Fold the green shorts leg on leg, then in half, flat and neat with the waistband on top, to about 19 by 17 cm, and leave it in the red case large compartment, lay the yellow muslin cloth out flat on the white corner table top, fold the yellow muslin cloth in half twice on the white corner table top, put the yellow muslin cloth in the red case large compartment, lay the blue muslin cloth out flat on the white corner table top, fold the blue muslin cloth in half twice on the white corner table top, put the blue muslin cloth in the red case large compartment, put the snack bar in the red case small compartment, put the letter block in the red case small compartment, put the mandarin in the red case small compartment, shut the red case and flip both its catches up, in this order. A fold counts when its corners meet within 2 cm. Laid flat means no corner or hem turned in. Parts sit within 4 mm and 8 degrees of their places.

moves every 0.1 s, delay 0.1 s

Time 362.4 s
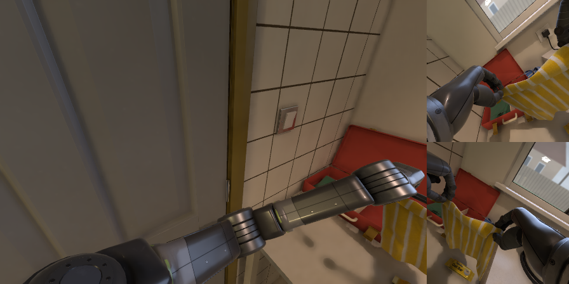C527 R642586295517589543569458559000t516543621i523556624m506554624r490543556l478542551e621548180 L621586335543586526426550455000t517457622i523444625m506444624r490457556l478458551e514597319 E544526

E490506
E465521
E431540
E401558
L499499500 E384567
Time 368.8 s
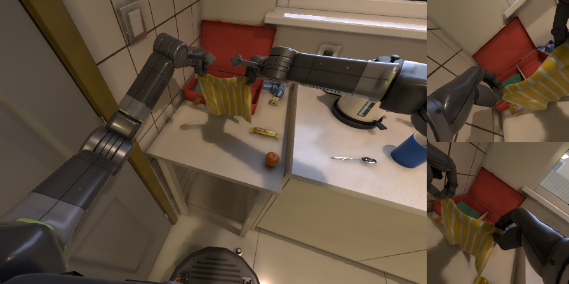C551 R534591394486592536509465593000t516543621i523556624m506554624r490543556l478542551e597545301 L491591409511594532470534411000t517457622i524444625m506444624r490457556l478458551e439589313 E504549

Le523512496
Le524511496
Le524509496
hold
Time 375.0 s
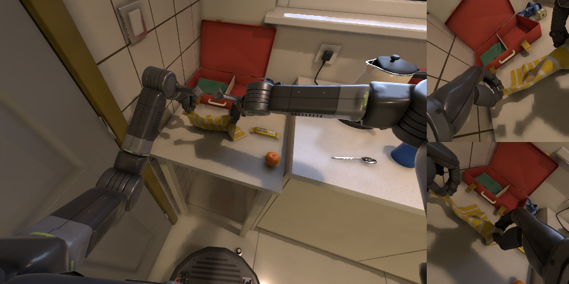C551 R521616369483598507511495599000t516543621i523556624m506554624r490543556l478542551e594551304 L478616384501600505468505405000t517457622i524444625m506444624r490457556l478458551e441611299 E504549

R497499500 L498499501 B499497501
R497499501 L497499501 B498495502
R498499501 L497498501 B498494502
R496499501 L496498502 B498493502
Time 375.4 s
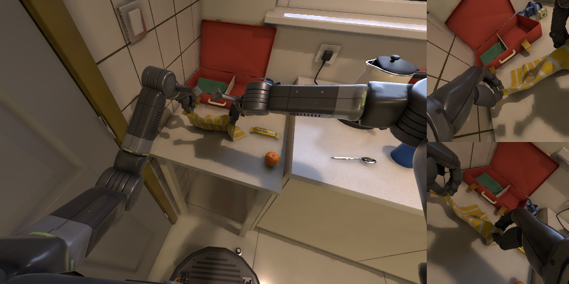C550 R519611368483598507511495599000t516543621i523556624m506554624r490543556l478542551e593546302 L477611383501600505468505406000t517457622i524444625m506444624r490457556l478458551e441605298 E504549

R495499502500501500500 L495499503500501500500 B498492502
R493499503 L494499504 B497491503
R492499503 L493498504 B496490503
R492499503 L492498504501501500500 B496488503
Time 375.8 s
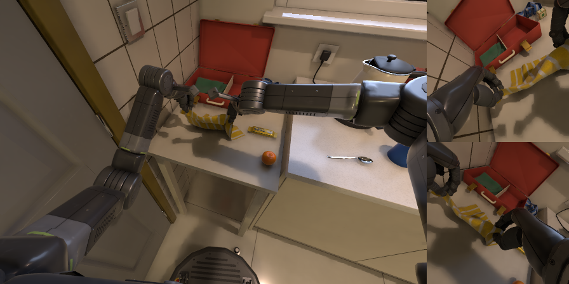C550 R511613368483598507511495599000t516543621i523556624m506554624r490543556l478542551e584548303 L469613384501600505467505406000t517457622i524443625m506444624r490457556l478458551e434606297 E504549

R492498503500501500500 L492498505 B496487504
R491498504 L492499506500501500500 B496487504
R491499505500501500500 L491499506 B496486504
R490499505500501500500 L490499506500501500500 B496485504
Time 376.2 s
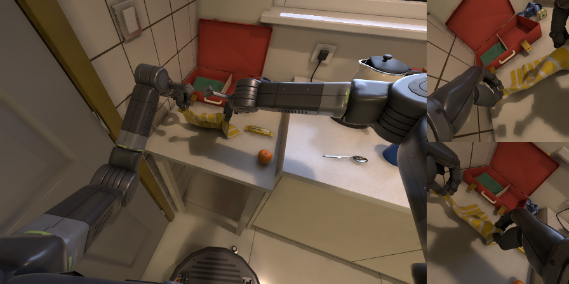C551 R515613371483598507512495599000t516543621i523556624m506554624r490543556l478542551e588549305 L473613387502600505466505406000t517457622i524443625m506444624r490457556l478458551e441604299 E504549

R489499506 L490499507 B495485505
R489498505501501500500 L490498507 B495485505
R489498505501501500500 L489498506500501500500 B495484505
R489499506 L489498507 B495483505
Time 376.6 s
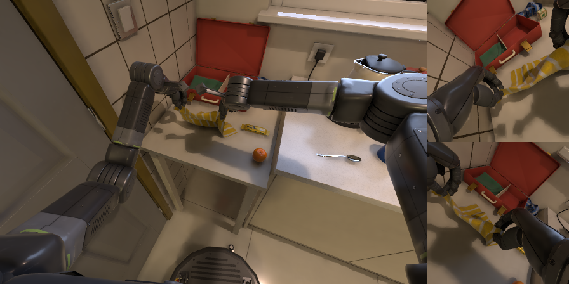C551 R505615371484598507515495599000t516543621i523556624m506554624r490543556l478542551e577551303 L464615388502600505464505407000t517457622i524443625m506444624r490457556l478458551e432604299 E504549

R490500506500501500500 L491499507500501500500 B494483505
R490499505e485500504 L491499507501501500500 B495484505
R490498505500501500500e486499503 L490498506 B495485505
R489498506500501500500e485499503 L489499507500501500500 B495485504
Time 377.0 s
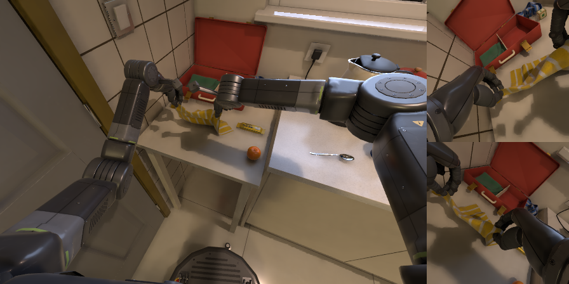C550 R503613376483598507514495599000t516543621i523556624m506554624r490543556l478542551e574550308 L461613393502600505464506407000t517457622i524443625m506444624r490457556l478458551e434600301 E504549

R489499505500501500500 L490499507500501500500 B495485504
R491499504 L492498506 B496485504
R492499505500501501500 L492498506 B496486504
R492499505 L492499506500501500500 B496487504
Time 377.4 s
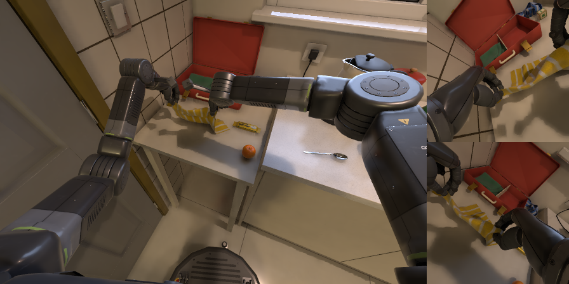C551 R497608381484598507515495599000t516543621i523556624m506554624r490543556l478542551e567546311 L456608398502600505463505407000t517457622i524443625m506444624r490457556l478458551e431593305 E504549

R492499504501501500500 L493499505 B496488504
R492498503501501500500 L493499504 B496489504
R494498503 L494498504 B497491503
R495498503500501500500 L495498504500501500500 B497492502
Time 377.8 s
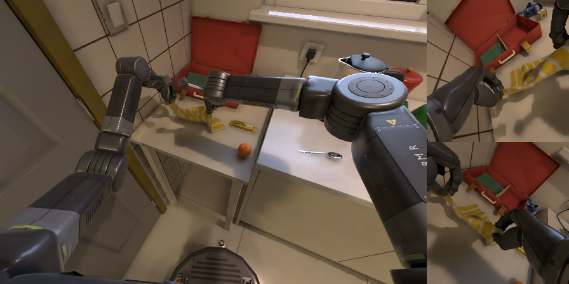C550 R496612381483598508517495598000t516543621i523556624m506554624r490543556l478542551e565550309 L455612398502600505462505408000t517457622i524443625m506444624r490457556l478458551e431595304 E504549

R495499502 L496499503 B498492502
R497499502 L497499502 B498493502
R498499501 L498498501 B498495502
R499499500 L499498501 B499497501
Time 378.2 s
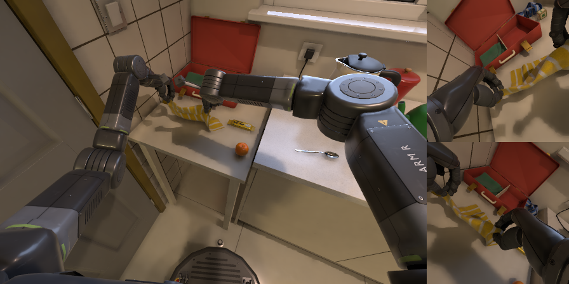C550 R494615384484598508518495598000t516543621i523556624m506554624r490543556l478542551e562554312 L453615402502600505461505408000t517457622i524443625m506444624r490457556l478458551e431597307 E504549

hold
R500499500
hold
hold
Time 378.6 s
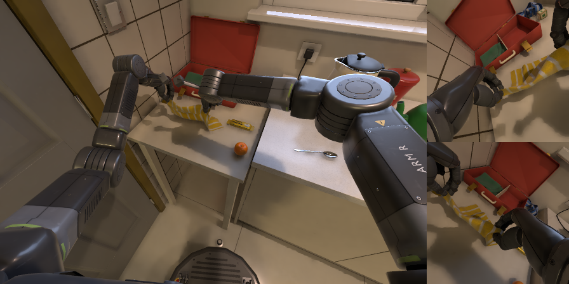C550 R492615385484598508518495598000t516543621i523556624m506554624r490543556l478542551e561554312 L451615403502600505461505408000t517457622i524443625m506444624r490457556l478458551e430596308 E504549

L501498498
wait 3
L501498499
R501498499
Re501503501 L501497499e500504503
